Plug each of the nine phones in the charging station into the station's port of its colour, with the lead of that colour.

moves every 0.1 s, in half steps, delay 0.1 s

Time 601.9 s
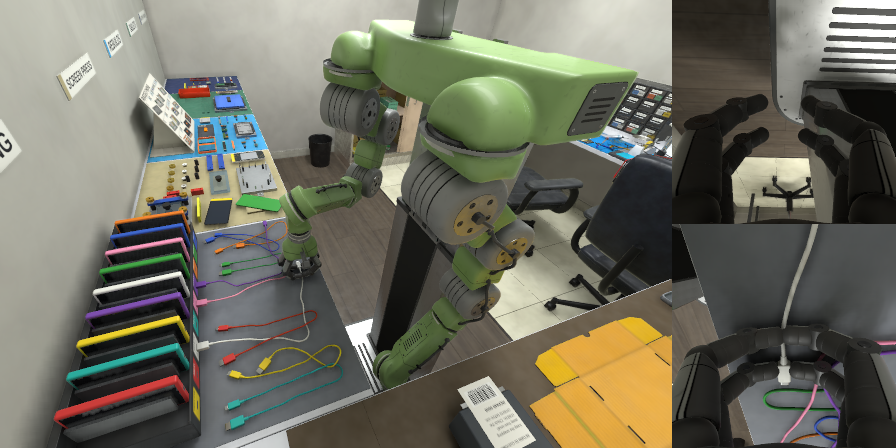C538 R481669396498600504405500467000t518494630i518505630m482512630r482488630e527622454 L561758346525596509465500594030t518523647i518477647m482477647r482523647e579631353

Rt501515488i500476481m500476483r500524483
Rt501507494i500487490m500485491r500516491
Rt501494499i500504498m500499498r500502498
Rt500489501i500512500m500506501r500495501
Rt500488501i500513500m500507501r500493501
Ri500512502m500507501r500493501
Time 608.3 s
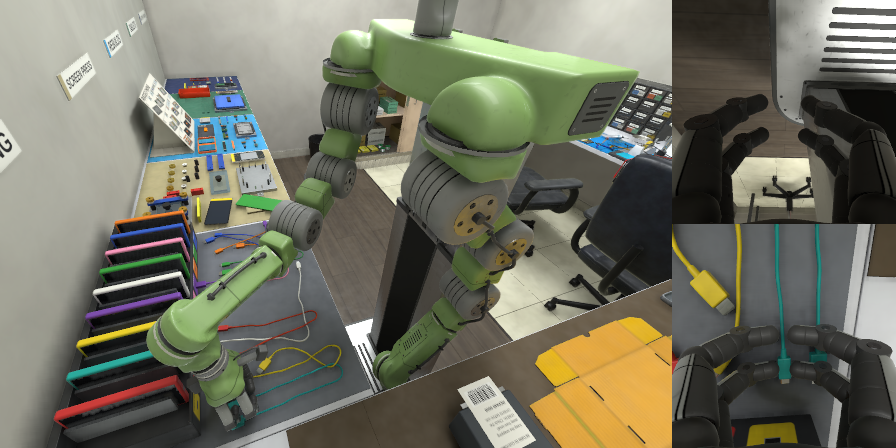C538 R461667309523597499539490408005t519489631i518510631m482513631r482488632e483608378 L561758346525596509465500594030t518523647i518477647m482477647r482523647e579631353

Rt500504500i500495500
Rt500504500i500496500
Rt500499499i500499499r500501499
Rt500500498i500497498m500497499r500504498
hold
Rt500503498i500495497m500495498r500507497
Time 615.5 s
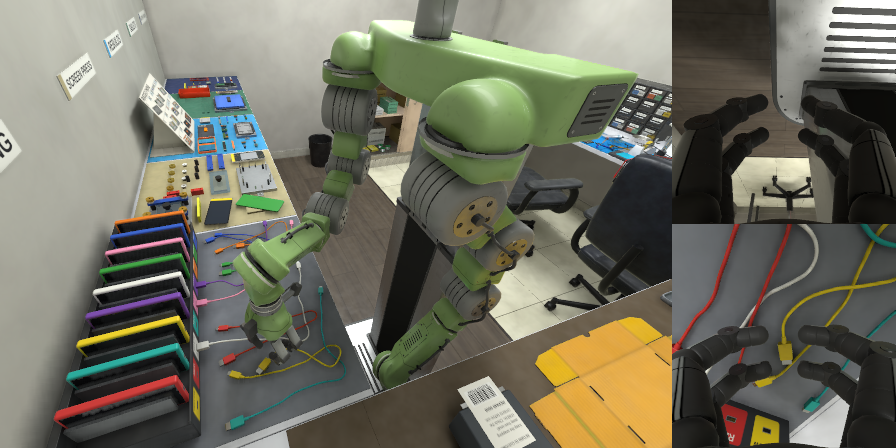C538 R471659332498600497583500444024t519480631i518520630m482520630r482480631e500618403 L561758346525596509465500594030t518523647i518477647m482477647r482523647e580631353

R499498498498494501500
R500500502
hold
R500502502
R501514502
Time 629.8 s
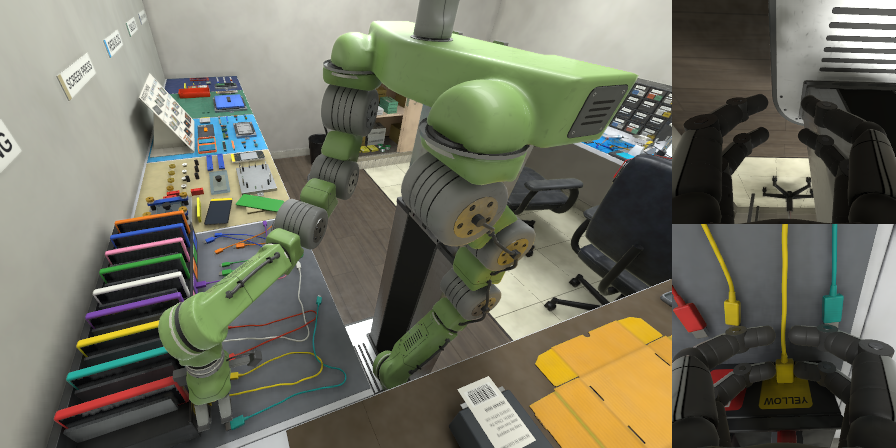C538 R449664307493600497534499406014t519484630i518514630m482517630r482484630e485608378 L561758346525596509465500594030t518523647i518477647m482477647r482523647e580631353

hold
Rt500501500m500499500
hold
R503498503
hold
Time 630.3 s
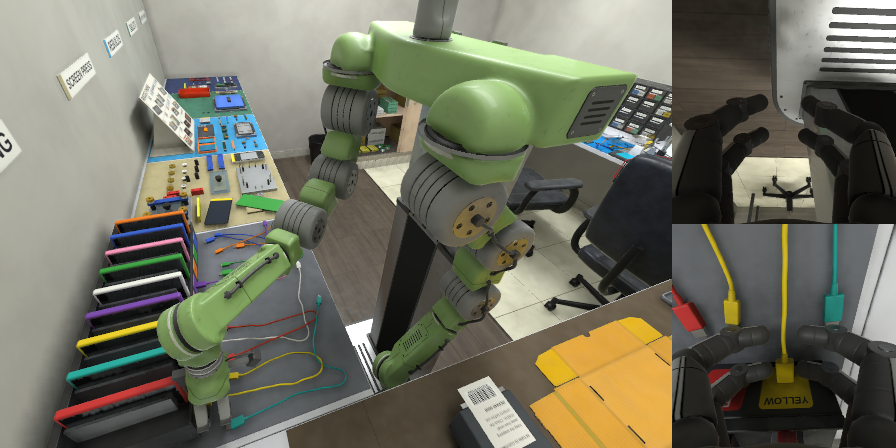C538 R448664307494600497534499406021t519482631i518519631m482518630r482481631e485608378 L561758346525596509465500594030t518523647i518477647m482477647r482523647e580631353

R501496502
R501488502
R507480512500502500500
R515472524500506500500
R525476541500512498500
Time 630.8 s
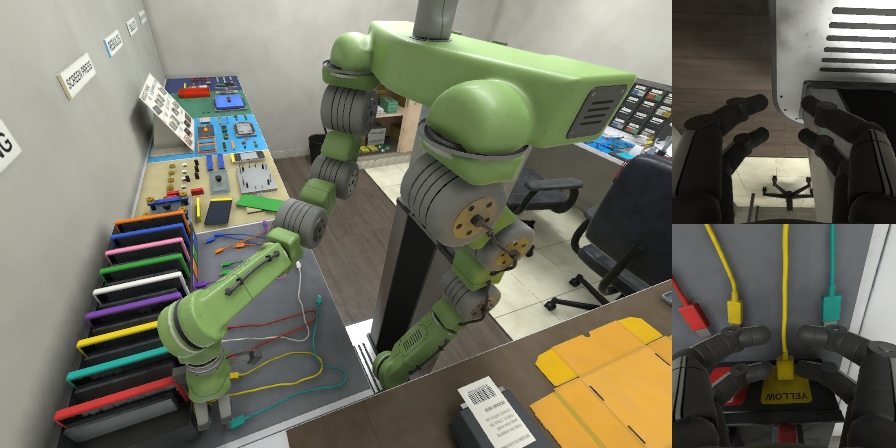C538 R449662308494600497533499406020t519482631i518519631m482518631r482481631e486607379 L561758346525596510465500594030t518523647i518477647m482477647r482523647e580631353

R534486555503518497500
R534496557503520497500
R526500545502516499500
R516500528502510499500
R507502514
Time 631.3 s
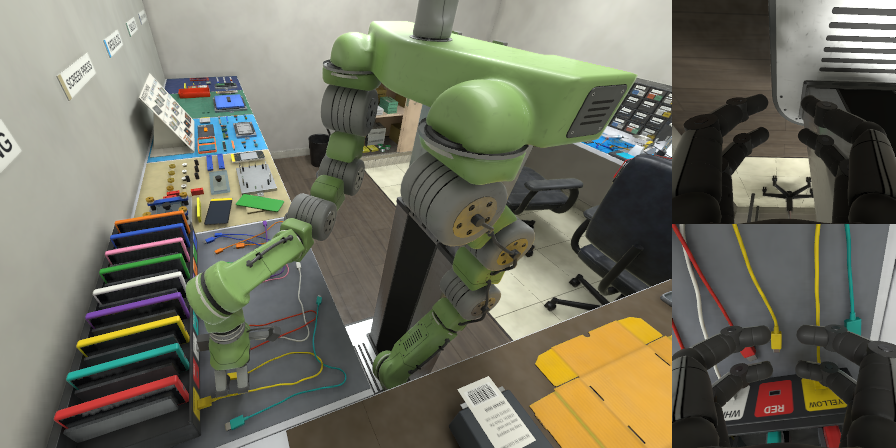C538 R457658320495600498519499402020t519482631i518519631m482518631r482481631e491611390 L561758346525596509465500594030t518523647i518477647m482477647r482523647e580631353

hold
R500500500
hold
R501506502502498499500
R501520504509494498500
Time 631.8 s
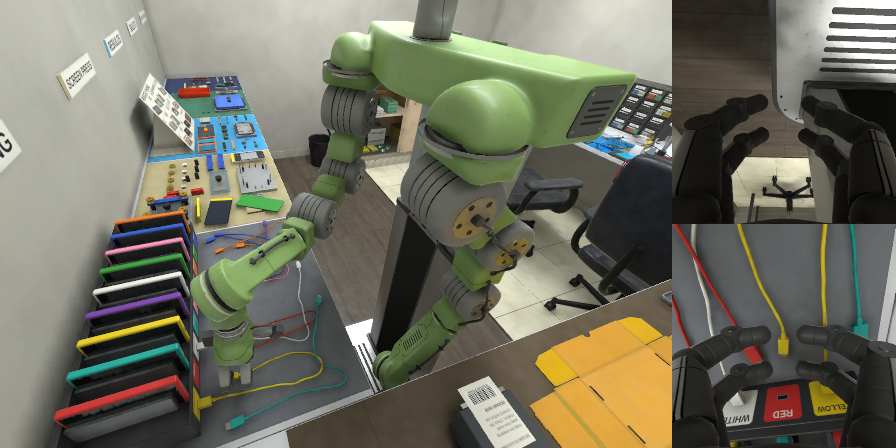C538 R457658321495600499518500402020t519482631i518519631m482518631r482481631e492611390 L561758346525596509465500594030t518523647i518477647m482477647r482523647e580631353

R501534502511492498500
R501542502511490498500
R500538502508492500500
R500526502
R501514502
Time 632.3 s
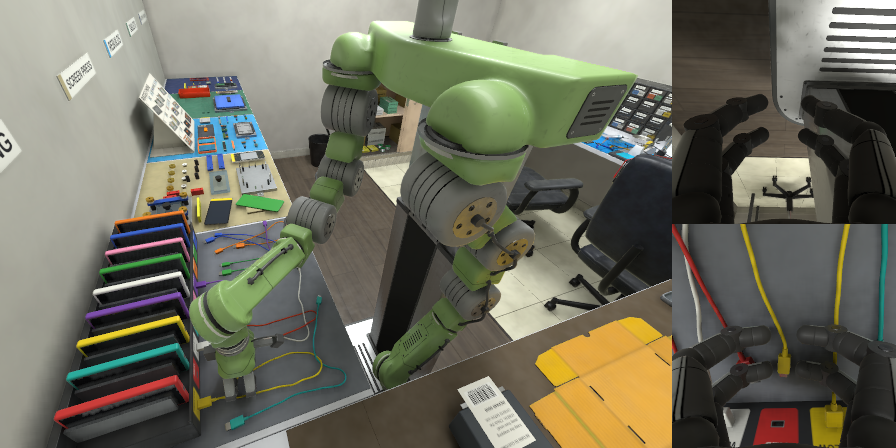C538 R458667322496600508524508403020t519482631i518519631m482518631r482481631e491612387 L561758346525596509465500594030t518523647i518477647m482477647r482523647e580631353

hold
hold
hold
Rt500502500i500498500m500497500r500503500
Rt500504500i500495500m500495500r500505500
Rt500504500
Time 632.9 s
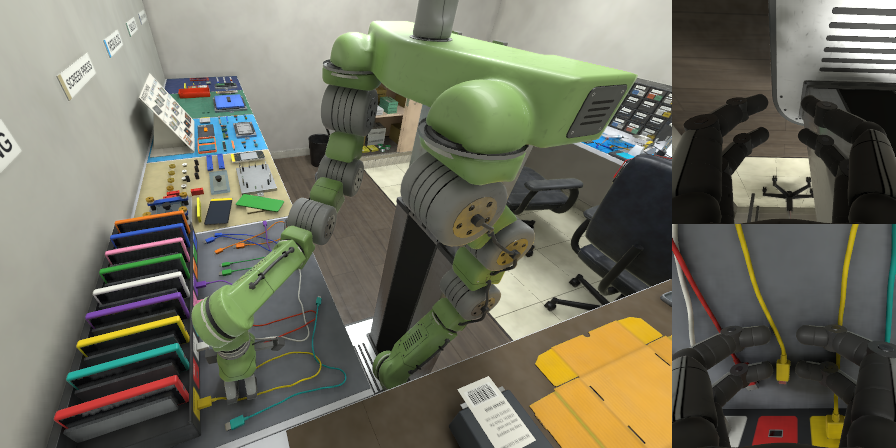C538 R458669322496600508525508403020t519483631i518518630m482518630r482482631e491612387 L561758346525596509465500594030t518523647i518477647m482477647r482523647e580631353

Rt500504500i500496500m500495500r500505500
Rt500503500i500496500m500495500r500505500
R500500502t500503500i500496500m500498500r500502500
Rt500503500i500496501m500501500r500499500
Rt500504500i500496500m500501499r500499499
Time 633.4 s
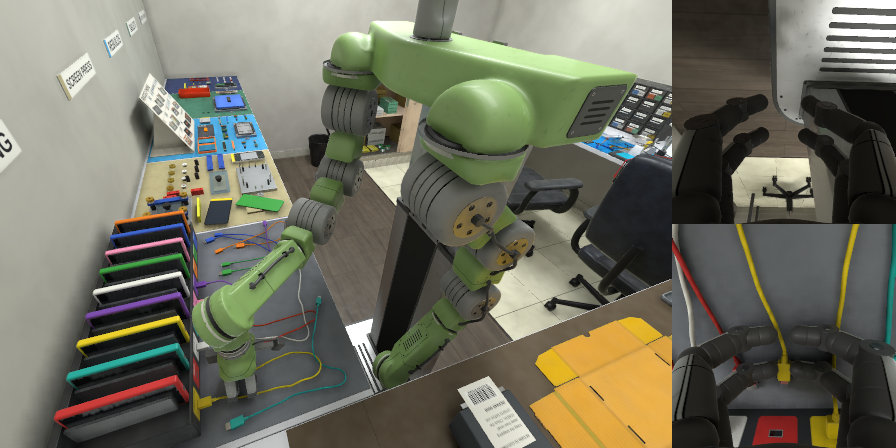C538 R458669322496600508525508403008t519488631i518512630m482513631r482487631e491612387 L561758346525596509465500594030t518523647i518477647m482477647r482523647e580631353

Rt500504500i500495500
Rt500504500i500495500
Rt500504500i500495500
Rt500504499i500495500
Rt500505499i500494499
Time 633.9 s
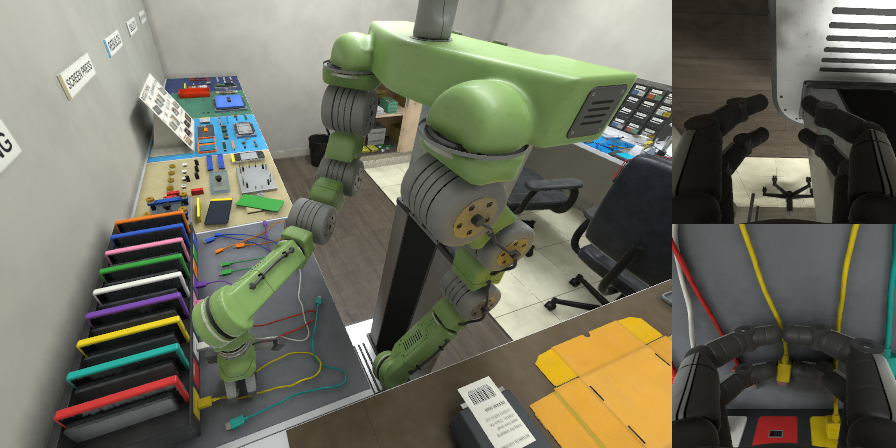C538 R458669322496600508525508403000t519492631i518507631m482514630r482486630e491612387 L561758346525596509465500594030t518523647i518477647m482477647r482523647e580631353

Rt500500499i500494499
Rt500504497i500493496m500495498r500505498
Rt499511491i500483487m500484491r500516491
Rt499518486i500476479m500476484r500524484
Rt500519484i500474476m500475481r500525482
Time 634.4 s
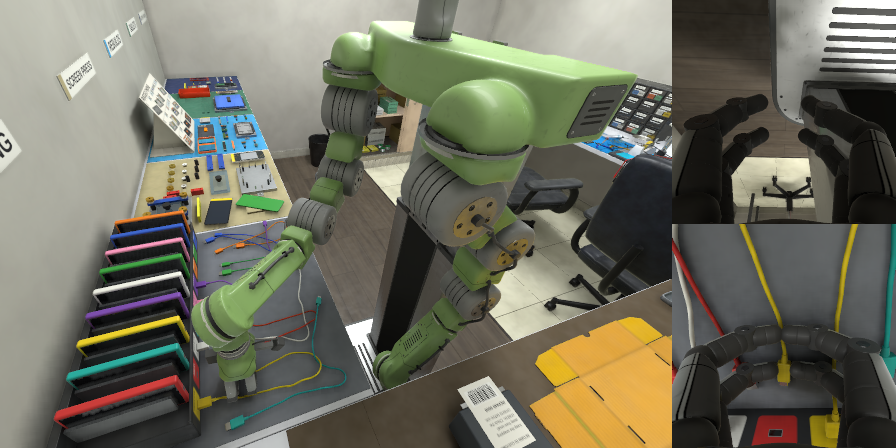C538 R458669322496600508525508403000t519492632i518505631m482512630r482487630e491612387 L561758346525596509465500594030t518523647i518477647m482477647r482523647e580631353

Ri500474477
Rt500519485
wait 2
R500490502
R503478503500502500500
R514456510498510500500
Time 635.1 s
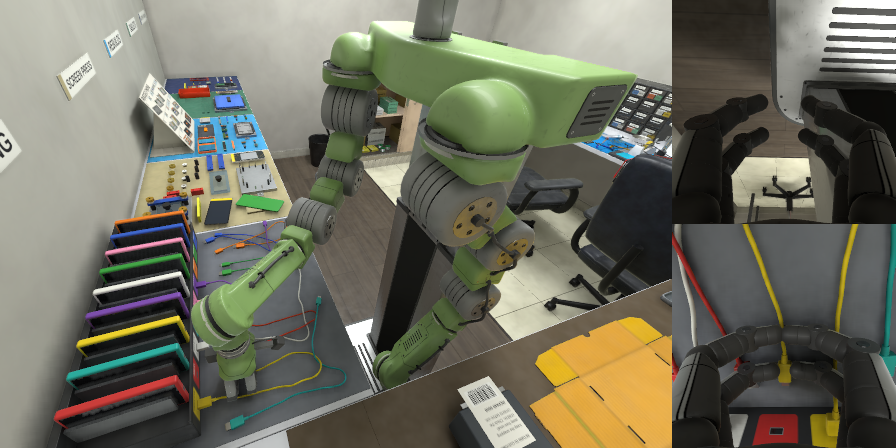C538 R458668322496600508524508403000t519493632i518505631m482512630r482488629e491612387 L561758346525596509465500594030t518523647i518477647m482477647r482523647e580631353

R529438517494520499500
R547424526488530497500
R564420534486540497500
R571418538486546497500
R576422537486548497500e535480558
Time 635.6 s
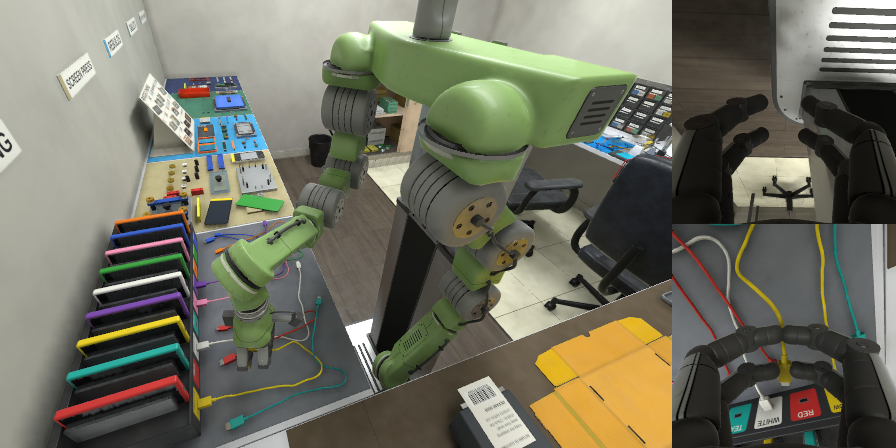C538 R469650327498600499499499400000t519493632i518505631m482512630r482488629e496607396 L561758346525596510465500594030t518523647i518477647m482477647r482523647e580631353

R582438534487548493500e534494554
R591458534491548487500e531502551
R597478532492550484500e529508550
R602496529494550482500e527518550
R597520525502548482500e523528534 Le500500500
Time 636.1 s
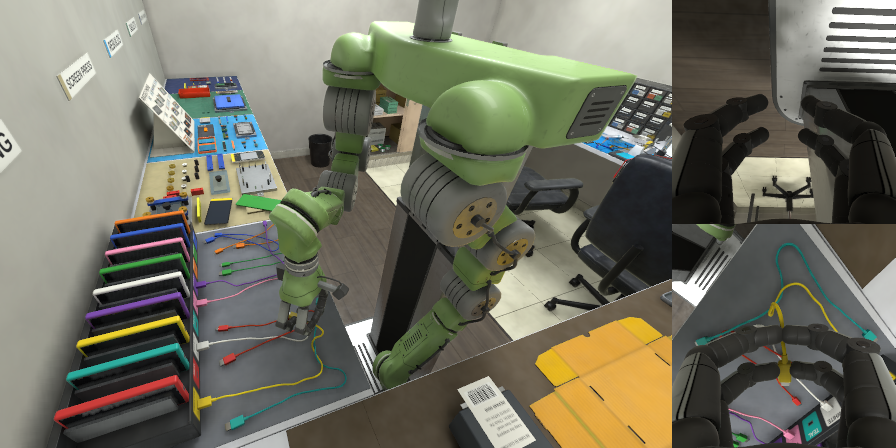C538 R493638336503599487454490412000t519493632i518505631m482512630r482488629e506606411 L561758346525596509465500594030t518523647i518477647m482477647r482523647e580631353

R585542522510546484500e516532520 Le498500500
R564566524517546490500e513528515 Le496500499
R542582529522546495500e509524514 Le496500499
R517584541519544505500
R498578553514540512500
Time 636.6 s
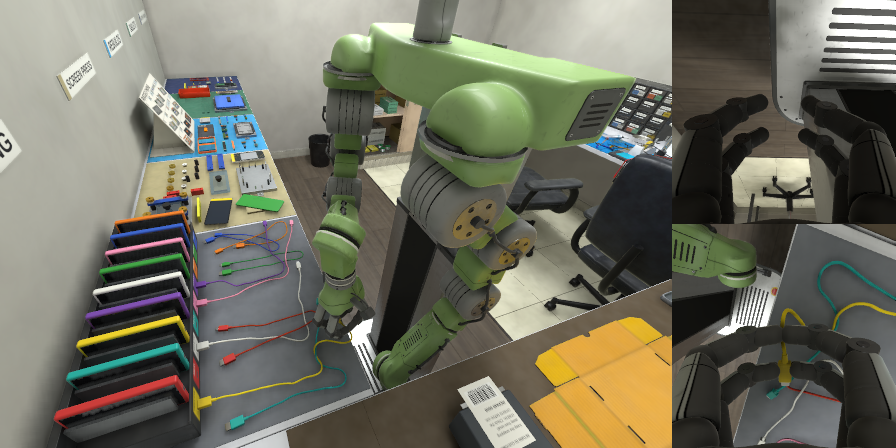C538 R511653343507600497421504439000t519493632i518505631m482512630r482488629e510613417 L560758346525596509465500594030t518523647i518477647m482477647r482523647e579631353

R491566547507530512500
R491554531502518509500
R492538515501508504500
R497524503
R499510498
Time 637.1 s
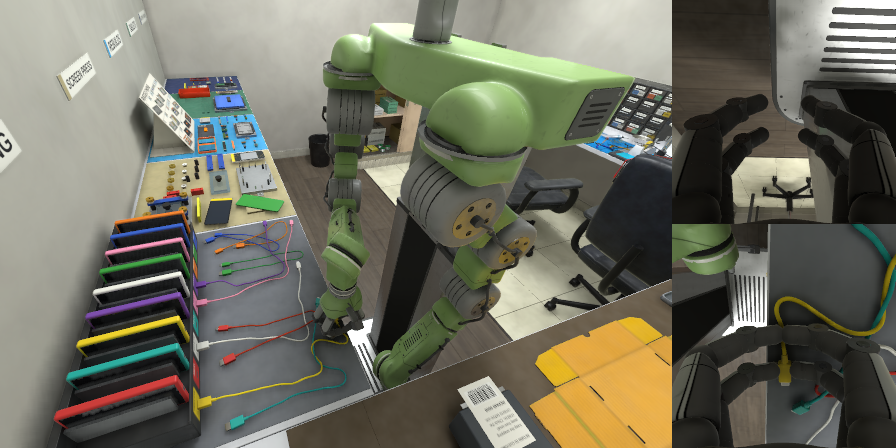C538 R509668352499600501410500456000t519493632i518505631m482512630r482488629e511620426 L561758346525596509465500594030t518523647i518477647m482477647r482523647e579631353

hold
hold
R500500502
hold
hold
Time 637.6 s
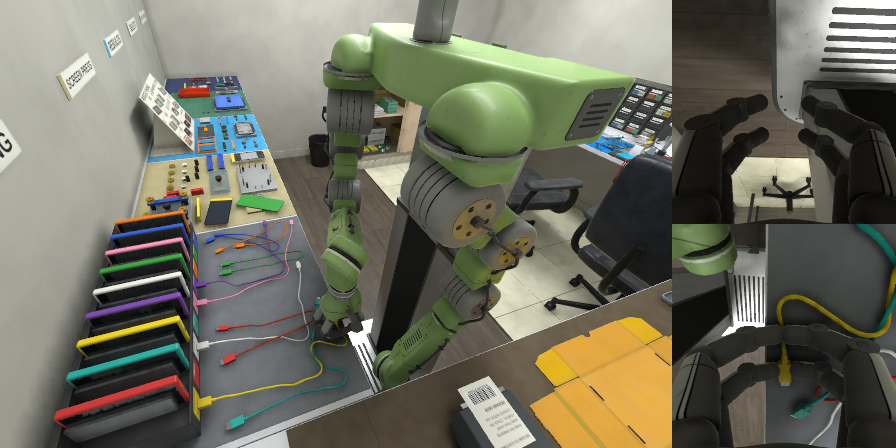C538 R509669352499600501410500456000t519493632i518505631m482512630r482488629e511620426 L561758346525596509465500594030t518523647i518477647m482477647r482523647e579631353

hold
hold
hold
hold
hold
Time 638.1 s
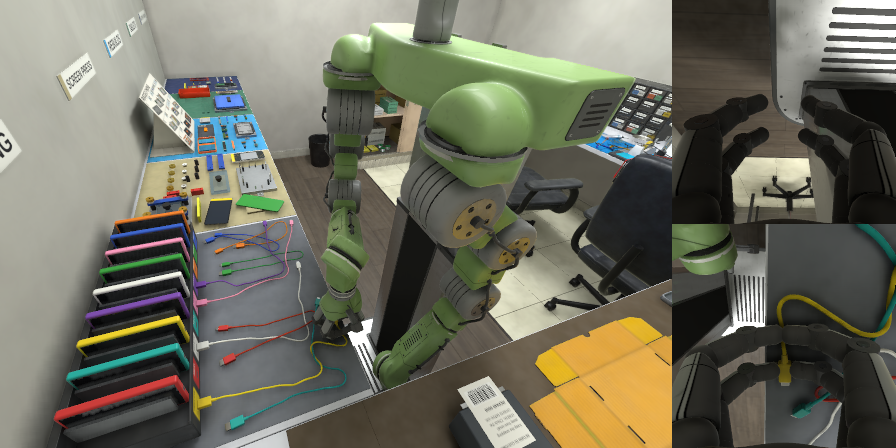C538 R509669352499600501410500456000t519493632i518505631m482512630r482488629e511620426 L561758346525596509465500594030t518523647i518477647m482477647r482523647e579631353

hold
hold
hold
hold
hold
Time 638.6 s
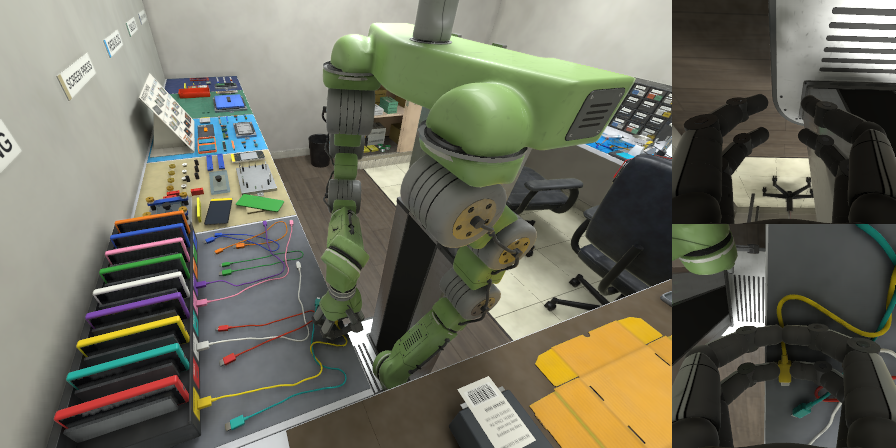C538 R509669352499600501410500456000t519493632i518505631m482512630r482488629e511620426 L561758346525596509465500594030t518523647i518477647m482477647r482523647e579631353

Rt500514488i500479483m500479486r500520487
Rt500501495i500496493m500492495r500507496
Rt500489499i500512499m500505500r500495501
Rt500487500i500515500m500508501r500492502
Rt500487502i500516502m500509501r500490502
Rt500494500i500509501m500506501r500493501
Rt500499500i500503500m500502500r500498500
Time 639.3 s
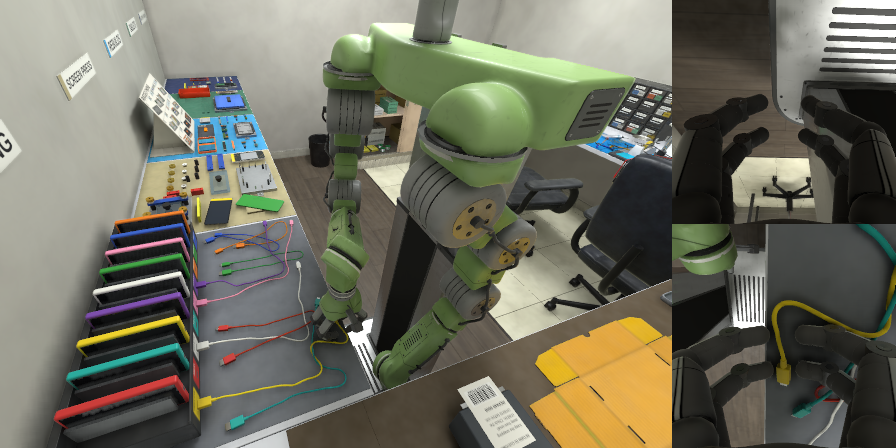C538 R509669352499600501410500456023t519480631i518519631m482520631r482481631e511620426 L561758346525596509465500594030t518523647i518477647m482477647r482523647e579631353

hold
hold
hold
R500498500
hold
